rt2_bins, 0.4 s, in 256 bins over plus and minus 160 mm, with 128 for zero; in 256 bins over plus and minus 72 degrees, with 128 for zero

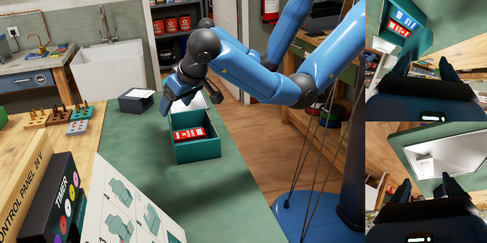R 543 -404 999, 43 -2 -90, 5 100 0, 80. L 693 224 1135, 31 -52 -80, 86 52 0, 70. Base. Camera 765 1008 1493, -10 -88 -46, -98 17 -11

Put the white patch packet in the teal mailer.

0 138 128 112 128 128 127 47 128 128 128 128 128 128 65 128 128 128
